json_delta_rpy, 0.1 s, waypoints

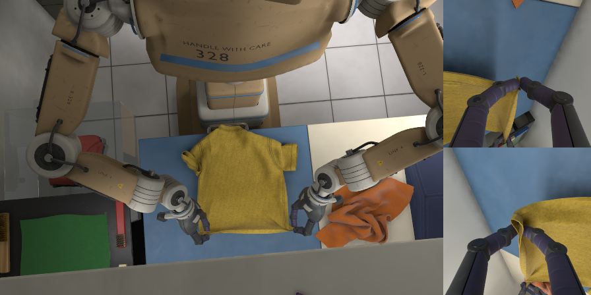R 506 -121 923, 53 30 -80, -85 17 -50, 0, tips 0 -5 147, 0 10 148. L 503 131 924, 54 -28 -79, 84 19 50, 0, tips 0 10 145, 0 -4 143. Base. Camera 395 -70 1972, -12 1 -99, 8 100 0

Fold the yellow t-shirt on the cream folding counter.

{"right": {"position": {"x": 30.0, "y": 1.5, "z": -24.0}, "rotation": {"roll": 0.2, "pitch": 0.9, "yaw": 0.6}, "thumb": {"thumb_x": 0.0, "thumb_y": 33.6, "thumb_z": -23.7}, "index": {"index_x": 0.0, "index_y": -48.0, "index_z": -37.7}}, "left": {"position": {"x": 29.3, "y": 0.2, "z": -23.6}, "rotation": {"roll": -0.2, "pitch": 1.0, "yaw": -0.3}, "thumb": {"thumb_x": 0.0, "thumb_y": -30.0, "thumb_z": -19.0}, "index": {"index_x": 0.0, "index_y": 36.0, "index_z": -27.0}}, "base": {"forward": -0.4, "left": 0.1, "turn_left": 0.0}}
